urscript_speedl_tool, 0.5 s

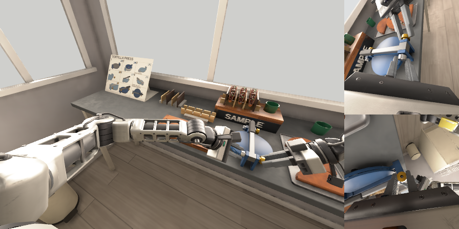R 323 377 268, -74 63 23, -46 -22 -86, 24. L 246 379 307, 83 55 6, -36 62 -69, 20. Base. Head 24 34. Camera 438, 0 56 83, 100 0 0

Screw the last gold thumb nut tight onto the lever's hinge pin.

speedl(in_tool([0.000, 0.002, 0.000, 0.03, 0.00, -0.06]), a=5) # right
rq_move(255) # right
speedl(in_tool([0.001, 0.001, -0.001, -0.05, -0.01, -0.05]), a=5) # left
rq_move(173) # left
set_base([0.000, 0.000, 0.000])
set_head([0.00, 0.00])
